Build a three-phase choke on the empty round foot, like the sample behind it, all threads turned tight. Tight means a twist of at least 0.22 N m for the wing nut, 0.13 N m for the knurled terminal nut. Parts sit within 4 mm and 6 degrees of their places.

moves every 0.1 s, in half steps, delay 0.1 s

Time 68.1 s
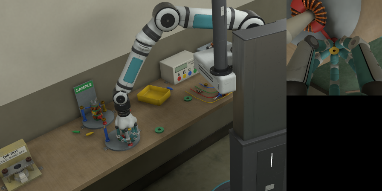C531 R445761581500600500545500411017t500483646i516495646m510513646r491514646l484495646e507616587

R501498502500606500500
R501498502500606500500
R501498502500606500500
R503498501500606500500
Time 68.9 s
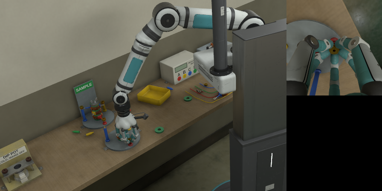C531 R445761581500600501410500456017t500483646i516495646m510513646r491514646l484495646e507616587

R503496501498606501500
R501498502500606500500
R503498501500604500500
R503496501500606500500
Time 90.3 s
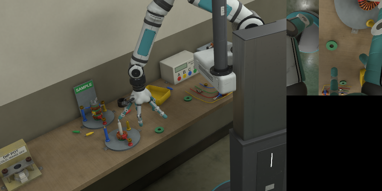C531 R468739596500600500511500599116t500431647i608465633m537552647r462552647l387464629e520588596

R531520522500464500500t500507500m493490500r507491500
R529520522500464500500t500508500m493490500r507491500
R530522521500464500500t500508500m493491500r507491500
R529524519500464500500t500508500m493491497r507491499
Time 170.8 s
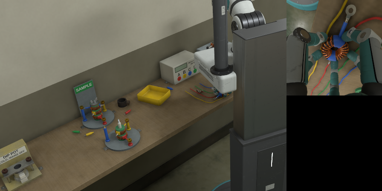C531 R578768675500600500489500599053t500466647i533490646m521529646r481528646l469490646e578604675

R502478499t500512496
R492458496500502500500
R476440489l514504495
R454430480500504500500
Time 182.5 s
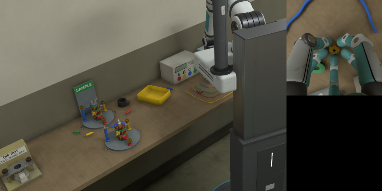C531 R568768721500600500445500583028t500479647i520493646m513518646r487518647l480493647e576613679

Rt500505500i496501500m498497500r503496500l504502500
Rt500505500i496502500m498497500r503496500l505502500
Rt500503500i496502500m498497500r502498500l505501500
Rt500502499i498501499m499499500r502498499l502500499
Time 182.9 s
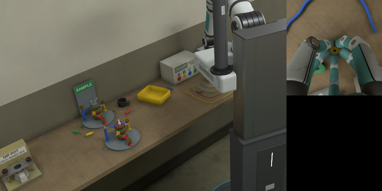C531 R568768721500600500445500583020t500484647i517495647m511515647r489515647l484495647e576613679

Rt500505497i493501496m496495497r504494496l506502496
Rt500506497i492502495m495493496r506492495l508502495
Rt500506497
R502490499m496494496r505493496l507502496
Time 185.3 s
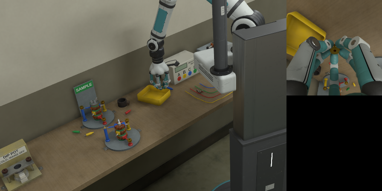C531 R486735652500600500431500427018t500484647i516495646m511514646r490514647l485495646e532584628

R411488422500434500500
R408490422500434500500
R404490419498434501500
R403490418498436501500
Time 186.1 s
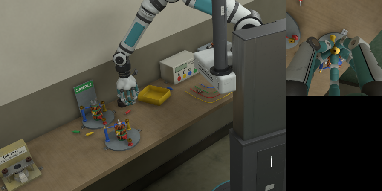C531 R443732617501600500521500402018t500484647i516495646m511514646r490514647l485496646e515597607

R401502419498448501500
R406508423499452503500m495494496r505493496l506501497
R414512427499458503500
R432516440499468503500
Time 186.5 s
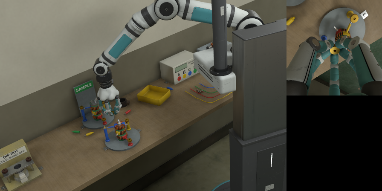C531 R423734600501600500555500416018t500484647i516495646m511514646r490514647l485495646e507614598

R454520459498478501500
R476518478498488501500
R493508493
hold
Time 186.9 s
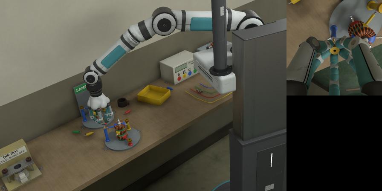C531 R416738594501600500564499423018t500484647i516495646m511514646r490514647l485495646e504624595

hold
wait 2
R501498502
hold
hold
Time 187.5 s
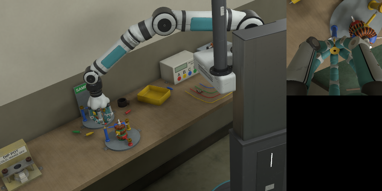C531 R415738594500600500564500423018t500484647i516495646m511514646r490514647l485495646e504624595

hold
R503508501
R503518501
R503522501
R503520501
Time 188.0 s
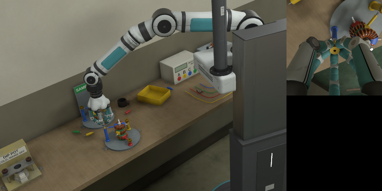C531 R415740594500600500564500423018t500484647i516495646m511514646r490514647l485495646e504626595

R504514499
R504508499
R503504501
hold
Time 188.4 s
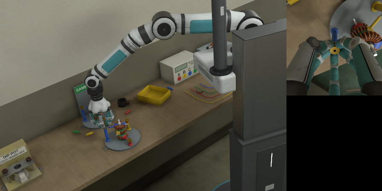C531 R415744594500600500564500423018t500484647i516495646m511514646r490514647l485495646e504629595

Ri493501496m495495496l506502497
hold
R504498499501502502500t501507496i491501496m494493495r507492494l507503496
R504500499501514502500t501508495i489502494m493491494r508490492l510504494
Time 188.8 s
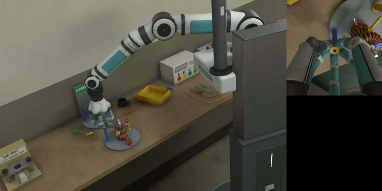C531 R415744594500600500563500423018t500484647i516495646m510514646r490514647l485495646e504628595

R504504499500532500500t501509495i489503494
R504504499500562500500r508490493
R503502501500590500500m492491494
R504500499500604500500l510503495
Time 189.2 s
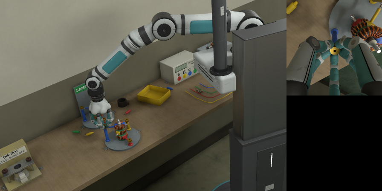C531 R415745594500600500534500406017t500485646i516494646m510514645r490513646l485496646e503629595

R504498499500606500500
R504498499500606500500
R502498499500606500500
R502498499500604500500
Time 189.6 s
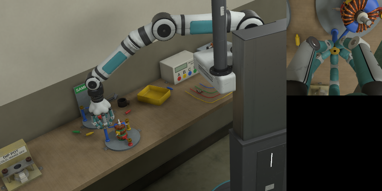C531 R416746594500600500457500410017t500485646i516494646m510514645r490514646l485496646e503629595

R502496499498604501500
R502498499498606501500
R502498499500606500500
R502496499500606500500
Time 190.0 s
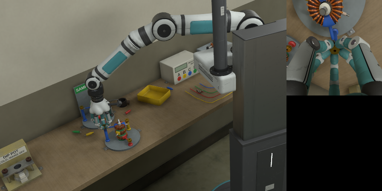C531 R416746594500600500409500458017t500485646i516494646m511514645r490513646l485496646e503629595

R502498499501606502500
R502498499501606502500
R500496500498604501500
R500496500498604501500
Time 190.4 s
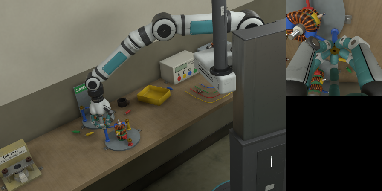C531 R416746594500600501406500535017t500485646i516494646m511514645r490513646l485496646e503629595

R501496502501606502500
R501496502501606502500
R501496502501606502500t501509495i489504494m492492494r507491494l511502494
R501496502500606500500
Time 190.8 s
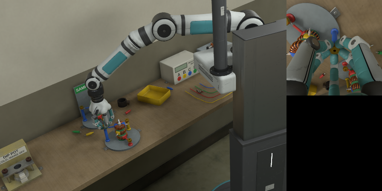C531 R416746594500600500467500595017t500484646i516494646m510514645r490513646l485496646e503629595

R501496502498606501500
R501496502499606503500
R501496502501606502500
R501496502500604500500
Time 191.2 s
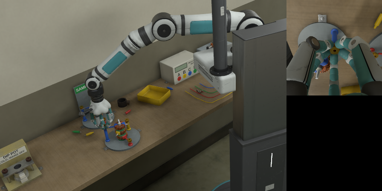C531 R416746594500600500544500590017t500484646i516495646m510514645r490513646l485495646e503629595

R502496503500604500500
R502496503500598500500
R504496502501586502500
R504496502501556502500
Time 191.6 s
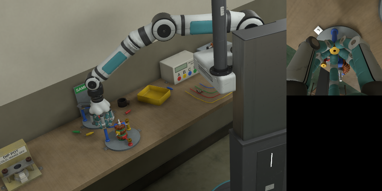C531 R415746594500600500593500536017t500484646i516495646m510514645r490513646l485495646e503629595

R504496502500522500500
Rm493492495l511504494
hold
R503498501500500500500
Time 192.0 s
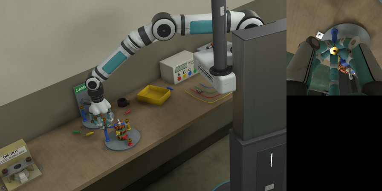C531 R415746594500600500598500519017t500484646i516495646m510514646r490513646l485495646e503629595

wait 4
Rt501509495m493491494r508492494
hold
hold
hold
R503496501500496500500t500505498i494502497m496495497r505495497l506502497
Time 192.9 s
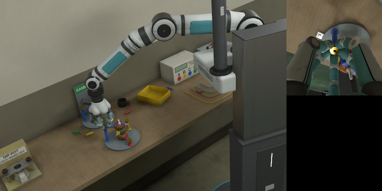C531 R415746594500600500598500519017t500485646i516495646m510514646r490513646l485495646e503629595

R504496502500490500500t500501500i499500500m500499500r500499500l501500500
R504496502500482500500t500499500i501500500m500501500r500501500l499500500
R504496502502472499500m501501500
R503498501503446501500t500499499i501500499r500501499l500500499
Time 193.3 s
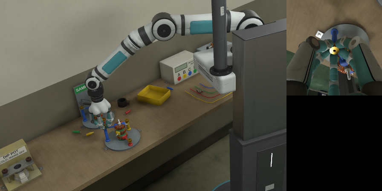C531 R415745594500600500596500526020t500483647i517495646m510515646r488514647l484494647e503629595

R504498499500422500500i501499500m501501500r500501499l500501499
R504496499500406500500t500499499m501501500l499501499
R503496501500398500500t500499500
R503496501500394500500
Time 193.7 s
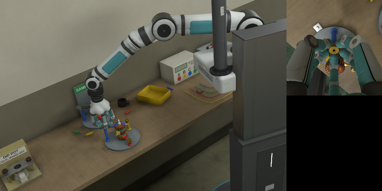C531 R416745594500600500563500578022t500481646i518494646m511516646r488515646l482494647e503629595

R503496501500394500500m499499500
R503498501500394500500
R502498499500394500500
R502498499500394500500
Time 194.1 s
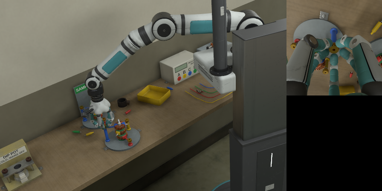C531 R416745594500600500489500599023t500481646i518494646m511515646r488516646l482494646e503629595

R504498499500392500500
R504498499500392500500
R503496501500394500500
R503496501500394500500
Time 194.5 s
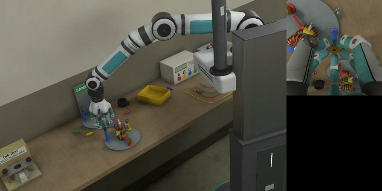C531 R416745594500600500421500561022t500481646i518494646m511515646r488516646l482494646e503629595

R503498501500394500500
R503498501500394500500
R503498501502394499500
R503498498502394499500
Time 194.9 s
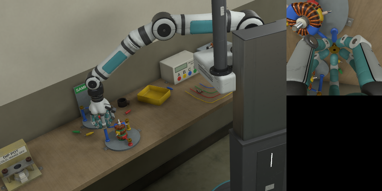C531 R416745594500600500401500486022t500481646i518494646m510516646r488516646l482494646e503629595

R503498498500394500500
R503496501500392500500
R503496501500392500500
R503498501500394500500
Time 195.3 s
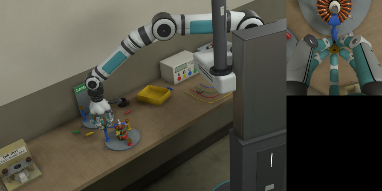C531 R416745594500600500441500419022t500481646i518494646m510516646r488516646l482494646e503629595

R504498499500394500500
R504498499500394500500
R502498499500394500500
R503500501500394500500
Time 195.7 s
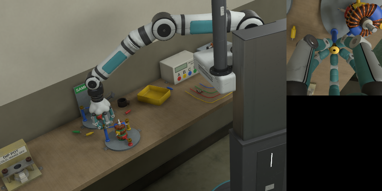C531 R416745594500600500516500401022t500481646i518494646m510516646r488516646l482494646e503629595

R503500501500394500500
R503498501500394500500
R503498501500404500500
R504498499501420502500
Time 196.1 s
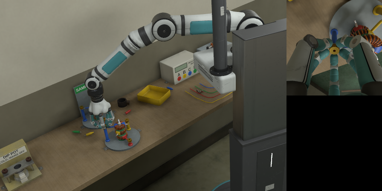C531 R415745594500600500581500442023t500481646i518494646m510516646r488516646l482494646e503630595

R504498499501450502500
R502498499500480500500
R502498499
Rl499500500
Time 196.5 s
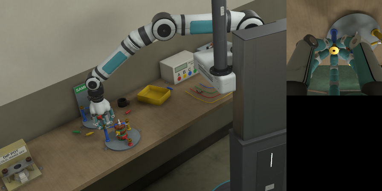C531 R415746594500600500595500469022t500481646i518494646m511515646r488516646l482494646e503630595

hold
hold
R503498501500504500500t500502500i498501500m499498500r501499500l502500500
R503498501500508500500t500505500i496502500m498497500r502497500l504501500
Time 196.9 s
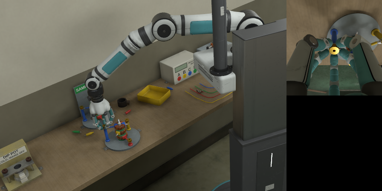C531 R416746594500600500595500468022t500481646i518494646m510515646r488516646l481494646e503630595

R503498501500518500500m498497500r502497500
R504498499500530500500t500499500i495502500m501500500r500501500l504501500
R504498499500554500500t500502498i497501498m498497498r502498498l503501498
R504498499500578500500t500506497i493502496m495494496r504494497l507502496
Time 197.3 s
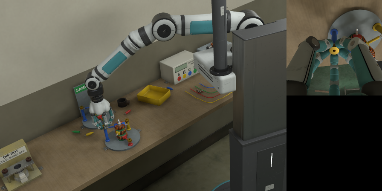C531 R416745594500600500588500452021t500482647i516495647m511514647r489515646l483495647e503630595

R503498501501594502500t500510495i490504493m492490493r506490494l511503493
R502498499501602502500i489505493m492490493r506490494l512502493
R502498499498606501500m492491494
R502496499498606501500m491492494
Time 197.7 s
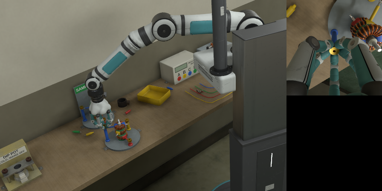C531 R416746594500600500525500403017t500484646i515495646m510513646r490514645l484496646e503629595

R502496499500606500500i490505494
R502496499500606500500l512501494
R502496499500606500500
R502496499501606502500
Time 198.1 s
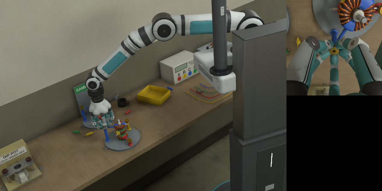C531 R416746594500600500449500414017t500484646i515495646m510513646r490514645l484495646e503630595

R500496500501608502500
R501496502500608500500
R501496502498606501500
R501496502499606503500
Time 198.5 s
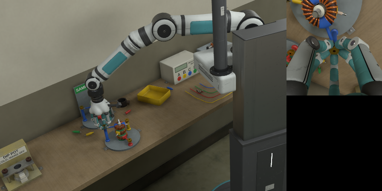C531 R416746594500600500403500476017t500484646i515495646m510513646r490514645l484495646e503630595

R501496502500606500500
R501496502500606500500
R501496502500606500500
R501496502501608502500
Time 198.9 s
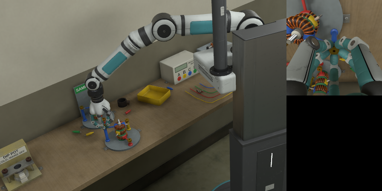C531 R416746594500600500415500553017t500484646i515495646m510513646r490514645l484495646e503630595

R502496503501608502500
R504496502500606500500
R504496502498606501500m491493494
R504496502500606500500
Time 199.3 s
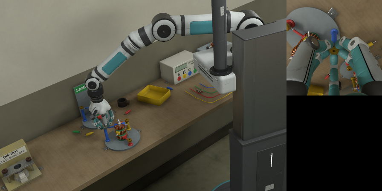C531 R415746594500600500479500598017t500484646i515495646m510513646r489514645l484495646e503630595

R504496502500606500500
R504496502501606502500
R504496502501608502500
R506496501500608500500
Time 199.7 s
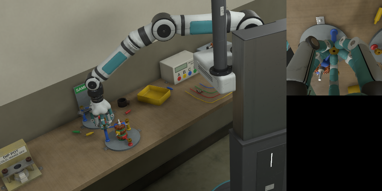C531 R415746594500600500555500584017t500484646i515495646m509513646r489514645l484495646e503629595

R504496499500606500500
R504496499500594500500
R504496499500580500500
R504496499500550500500
